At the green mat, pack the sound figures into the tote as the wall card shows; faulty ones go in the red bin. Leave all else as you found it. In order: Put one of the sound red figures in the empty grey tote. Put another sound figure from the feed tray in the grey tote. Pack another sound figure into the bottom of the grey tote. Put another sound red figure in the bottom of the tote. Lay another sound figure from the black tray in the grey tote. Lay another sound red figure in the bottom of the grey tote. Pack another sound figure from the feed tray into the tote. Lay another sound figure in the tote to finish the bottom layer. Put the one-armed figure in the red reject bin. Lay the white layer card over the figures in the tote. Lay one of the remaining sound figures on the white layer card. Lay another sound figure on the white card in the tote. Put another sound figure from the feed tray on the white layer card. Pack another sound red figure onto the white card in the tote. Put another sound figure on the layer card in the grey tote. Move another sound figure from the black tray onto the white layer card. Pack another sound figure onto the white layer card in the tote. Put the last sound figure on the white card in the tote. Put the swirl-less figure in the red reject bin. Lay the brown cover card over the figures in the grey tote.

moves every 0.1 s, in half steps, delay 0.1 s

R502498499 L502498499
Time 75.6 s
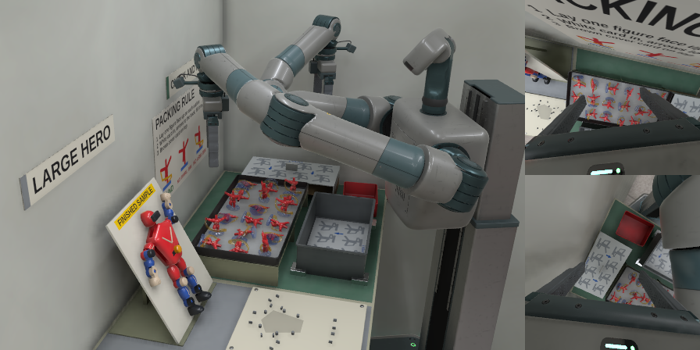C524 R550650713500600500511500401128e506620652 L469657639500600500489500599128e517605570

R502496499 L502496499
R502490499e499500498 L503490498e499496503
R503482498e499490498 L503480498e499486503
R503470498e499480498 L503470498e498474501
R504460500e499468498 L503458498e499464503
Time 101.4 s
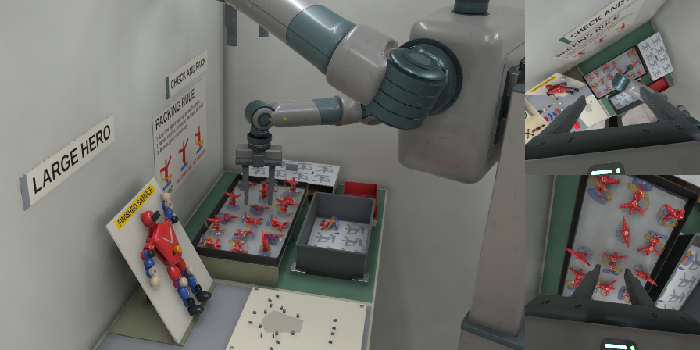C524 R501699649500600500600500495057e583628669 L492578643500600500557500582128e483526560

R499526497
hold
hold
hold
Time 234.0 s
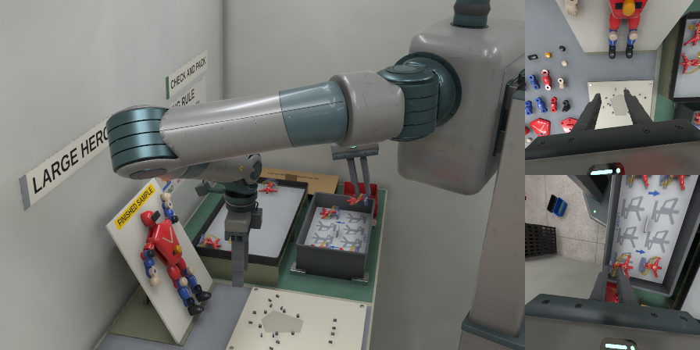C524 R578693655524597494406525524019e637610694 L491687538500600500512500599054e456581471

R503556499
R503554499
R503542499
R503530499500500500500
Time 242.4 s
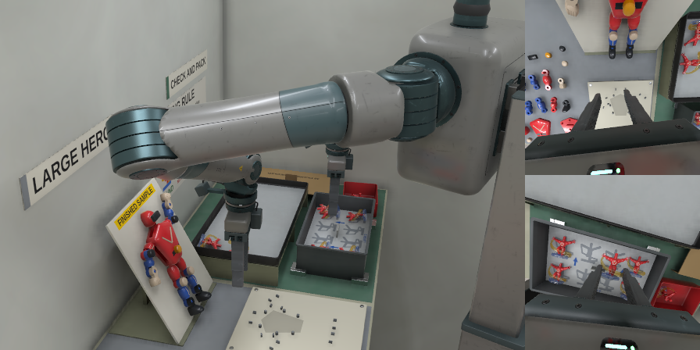C524 R554697640500600500512500599048e627631683 L491687538500600500512500599054e456581471

R501554498
R503556499
R503552499
R503538499
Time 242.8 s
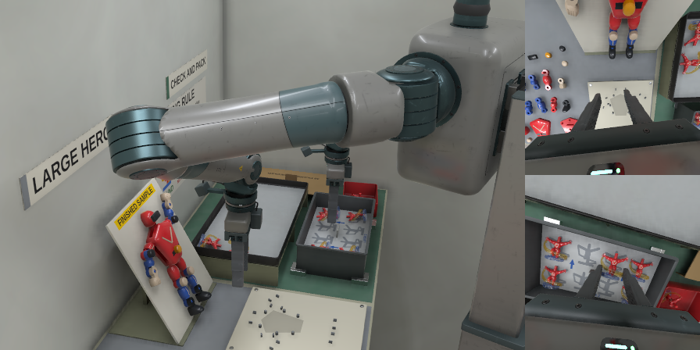C524 R554704640500600500512500599048e628633681 L491687538500600500512500599054e456581471

R502526501
R503514499
R502506501500500500510
R503502499500500500506
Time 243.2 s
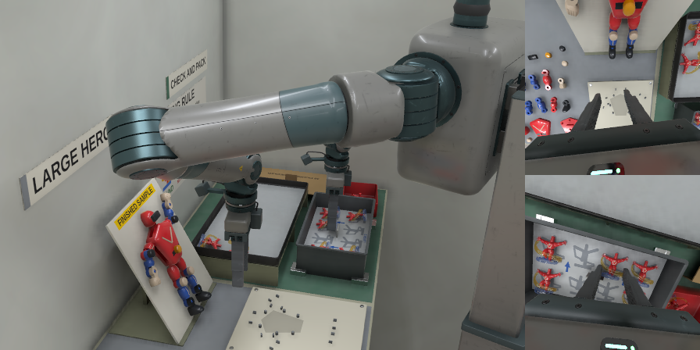C524 R554709640500600500512500599048e628635680 L491687538500600500512500599054e456581471

hold
R501498498
hold
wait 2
R502482501
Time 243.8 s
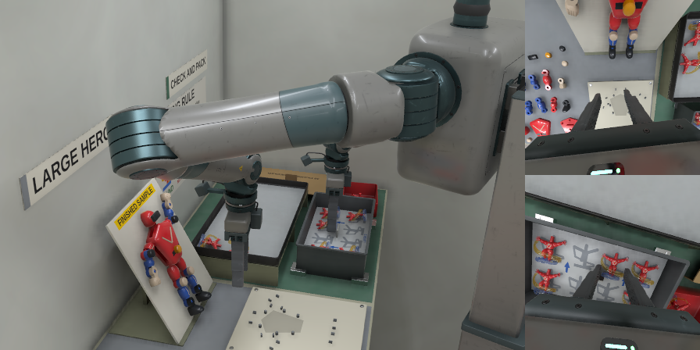C524 R554710640500600500512500599054e628635680 L491687538500600500512500599054e456581471

R500462500500498500500
R490430492500490500500
R472406482500478500500
R439404463500450500500
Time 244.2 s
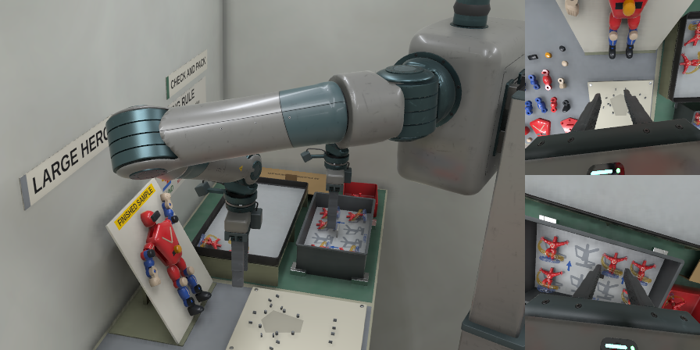C524 R554706640500600500511500599054e628634681 L491687538500600500512500599054e456581471

R407414443500424500500
R381436426500404500500
R367452419500394500504
R360468415501390498500
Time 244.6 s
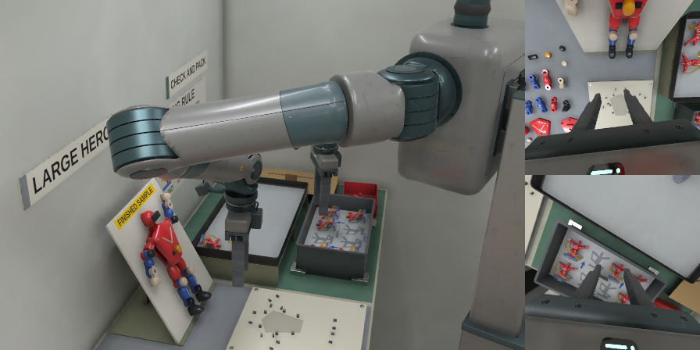C524 R542692633500600500480500598054e611631681 L491687538500600500512500599054e456581471

R359480412500388500500
R357490412500388500500
R356496414499388502500
R358500414499390502500
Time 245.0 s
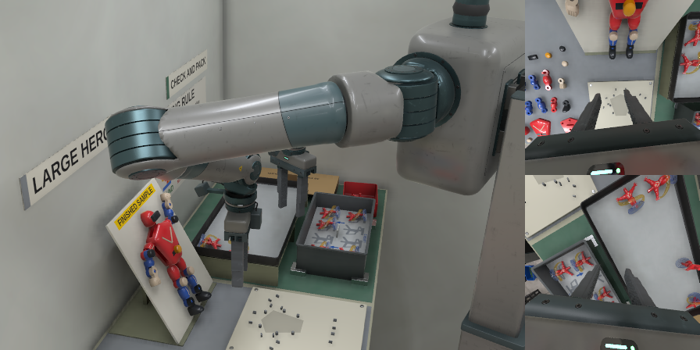C524 R520689620501600500429500571058e585627674 L490687538500600500512500599054e456581471

R363502418499394502500
R378504425499410502500
R395506437499430502500
R423506453499456502500
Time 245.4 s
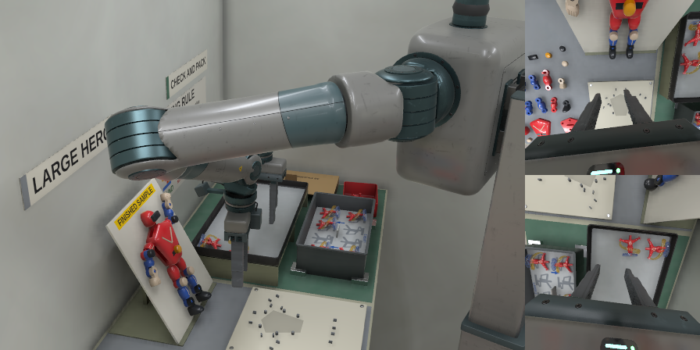C524 R499689607501600500403501522058e563621663 L490687538500600500512500599054e456581471

R448504468499476502500
R472500482
hold
R497498497
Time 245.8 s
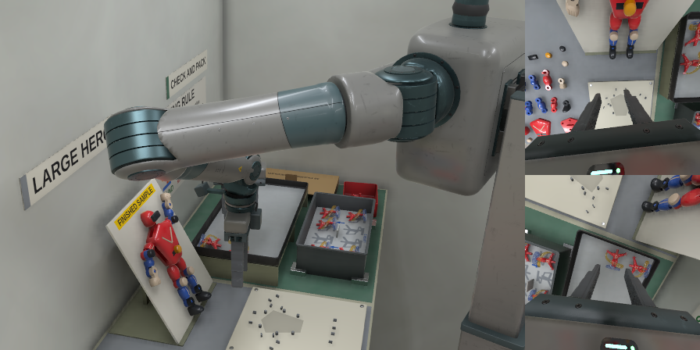C524 R488690601501600500400501503058e554619655 L490687538500600500512500599054e455581471

hold
hold
R502512501
R502528501
R504546501
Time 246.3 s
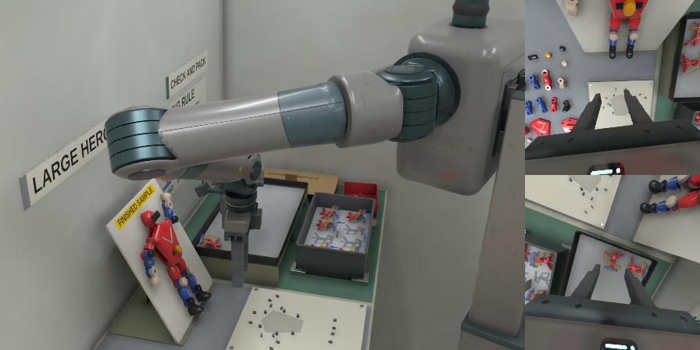C524 R487691601500600500400500503058e553619654 L490687538500600500512500599054e456581471

R504558501
R502558501
R502552501
R502540501
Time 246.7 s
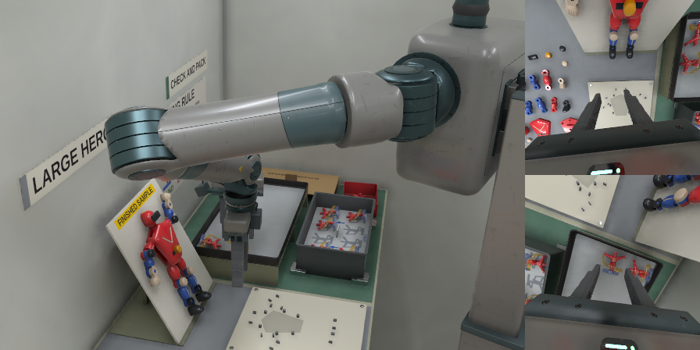C524 R488698601501600500400501503058e554622653 L490687538500600500512500599054e456581471

R502526501
R502514501
hold
hold
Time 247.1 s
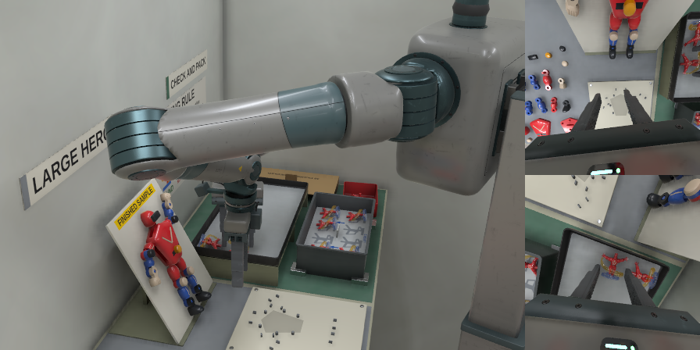C524 R487704601501600500400501503058e555625651 L490687538500600500512500599054e456581471

hold
R504498499499500502486
hold
hold
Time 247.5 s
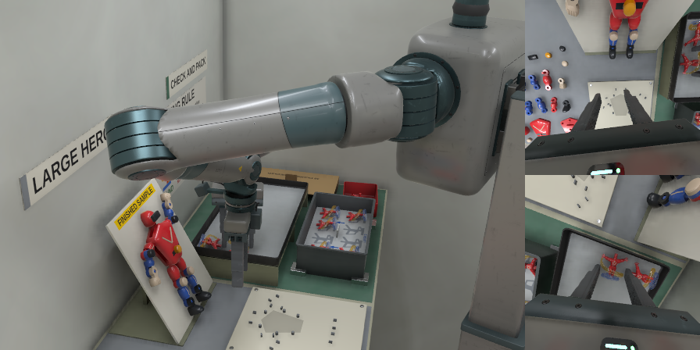C524 R487704601500600500400500503048e555625651 L490687538500600500512500599054e456581471

R502498501
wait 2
R502486501
R508474503
R530458512500508500500
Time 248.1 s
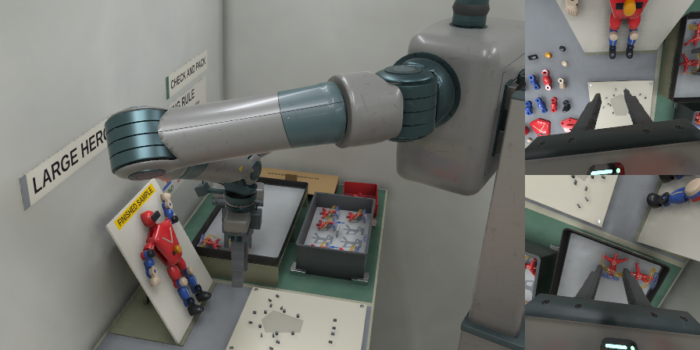C524 R487704601500600500400500503048e555625651 L490687538500600500512500599054e456581471

R557452524500520500500
R597454539500544500500
R626464551500566500500
R647476558501584498500
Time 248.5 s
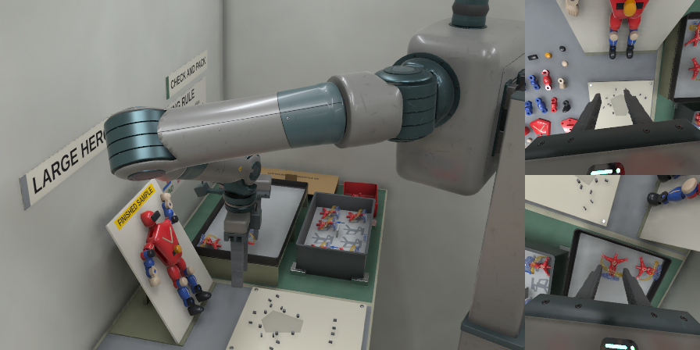C524 R493698603499600500401499511048e560624658 L490687538500600500512500599054e456581471

R655484561499592497500
R657490561499594497500e640540566
R658494564501596498500
R660498562501596498500
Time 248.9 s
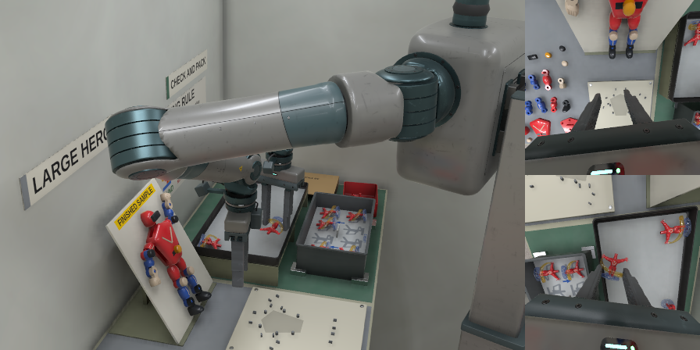C524 R515695612499600500415499553048e578628670 L491687538500600500512500599054e456581471

R660500564501596498500
R660504562501596498500
R658504564501596498500
R655506561501594498500
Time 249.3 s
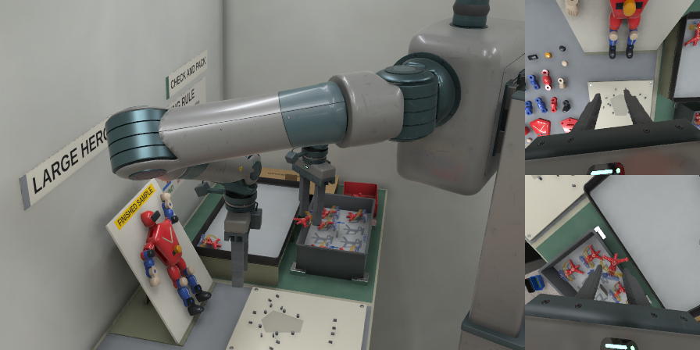C524 R539695622499600500452500588048e603633678 L490687538500600500512500599054e456581471

R649506559500590500500
R633508551500574500500
R612506544500556500500
R584504533500534500500
